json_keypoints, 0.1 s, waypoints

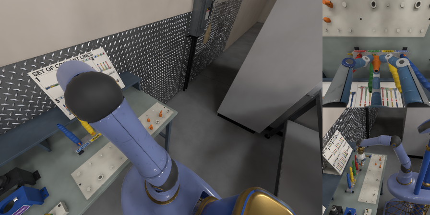R 501 -5 227, 0 0 -100, 49 87 0, 16, tips 0 -16 146, 14 8 145, -14 8 145. Base. Camera -9 90 729, 43 -52 -74, -77 -64 0
{"arm": {"points": [501.2, -5.0, 346.5, 492.5, -21.1, 226.6, 510.1, 10.1, 226.5], "thumb": [0.0, -15.7, 145.6], "index": [13.6, 7.9, 145.3], "middle": [-14.0, 8.4, 145.5]}, "base": [0.0, 0.0, 0.000]}

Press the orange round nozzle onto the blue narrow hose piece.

{"arm": {"points": [543.4, 68.6, 382.4, 538.5, 59.8, 262.4, 548.9, 78.2, 262.5], "thumb": [0.0, 3.5, 134.4], "index": [-11.3, -7.0, 127.3], "middle": [11.2, -7.4, 127.5]}}
